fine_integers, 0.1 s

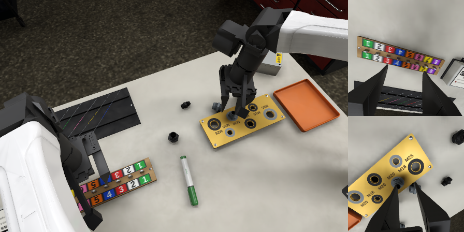R 427 -70 72, 2 15 -99, 57 81 13, 38. L 415 351 115, 1 5 -100, 5 100 5, 75. Camera 241 217 612, 42 -23 -88, -52 -85 -3
42740,-6988,7176,-9256,-29684,-2289,3788,41539,35074,11481,853,31347,823,7500

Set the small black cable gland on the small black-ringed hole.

43398,-6094,7374,-5336,-30555,-3606,3788,41538,35079,11482,865,31347,822,7500
